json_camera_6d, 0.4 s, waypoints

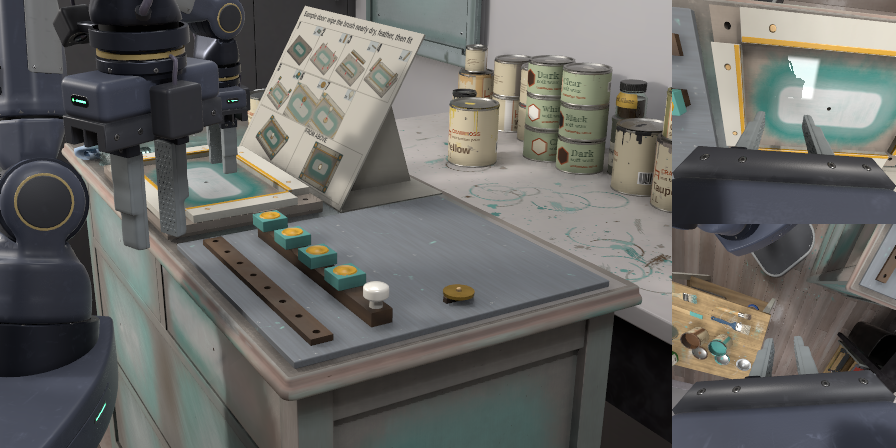R -139 1 701, 0 94 34, 62 -27 73, 26. L -177 -99 1431, 1 93 36, -46 -31 83, 50. Base. Camera 480, -1 -94 -35
{"right": {"position": [-0.139, 0.001, 0.701], "rotation": [-0.783, -0.210, 0.585, 0.621, -0.272, 0.735], "gripper": 0.026}, "left": {"position": [-0.177, -0.099, 1.431], "rotation": [-0.888, 0.173, -0.427, -0.460, -0.314, 0.830], "gripper": 0.050}, "base": [0.000, 0.000, 0.000]}

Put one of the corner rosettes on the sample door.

{"right": {"position": [-0.139, 0.001, 0.701], "rotation": [-0.783, -0.212, 0.584, 0.621, -0.273, 0.734], "gripper": 0.026}, "left": {"position": [-0.101, -0.050, 1.297], "rotation": [-0.888, 0.168, -0.428, -0.460, -0.304, 0.834], "gripper": 0.050}, "base": [0.000, 0.000, 0.000]}
